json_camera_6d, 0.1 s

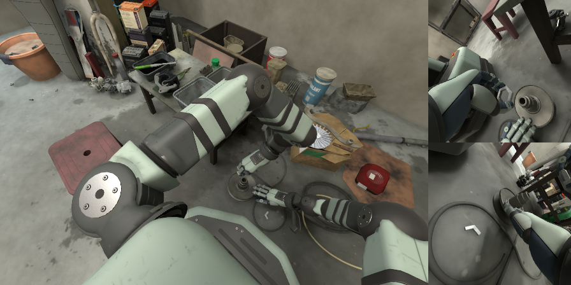R 231 255 774, 0 54 84, -79 -52 33, 24, tips 47 87 63, 22 119 83, 2 128 86, -15 120 83. L 123 102 691, 0 55 84, 90 -36 24, 30, tips 13 -17 104, 20 -61 105, 5 -60 105, -8 -36 47. Head 43 56. Camera 804, 0 -56 -83
{"right": {"position": [0.231, 0.255, 0.774], "rotation": [-0.618, 0.663, -0.423, -0.786, -0.519, 0.335], "gripper": 0.024, "thumb": [0.047, 0.087, 0.063], "index": [0.022, 0.119, 0.083], "middle": [0.002, 0.128, 0.086], "ring": [-0.015, 0.120, 0.083]}, "left": {"position": [0.123, 0.102, 0.691], "rotation": [-0.437, -0.754, 0.490, 0.899, -0.365, 0.241], "gripper": 0.030, "thumb": [0.013, -0.017, 0.104], "index": [0.020, -0.061, 0.105], "middle": [0.005, -0.060, 0.105], "ring": [-0.008, -0.036, 0.047]}, "head": [0.750, 0.978]}

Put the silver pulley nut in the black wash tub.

{"right": {"position": [0.248, 0.260, 0.758], "rotation": [-0.622, 0.654, -0.431, -0.781, -0.482, 0.397], "gripper": 0.009, "thumb": [0.047, 0.087, 0.063], "index": [0.022, 0.119, 0.084], "middle": [0.002, 0.100, 0.106], "ring": [-0.015, 0.121, 0.082]}, "left": {"position": [0.120, 0.067, 0.654], "rotation": [-0.348, -0.794, 0.499, 0.937, -0.283, 0.203], "gripper": 0.015, "thumb": [0.014, -0.025, 0.102], "index": [0.020, -0.057, 0.105], "middle": [0.005, -0.057, 0.104], "ring": [-0.008, -0.036, 0.047]}, "head": [0.751, 0.978]}
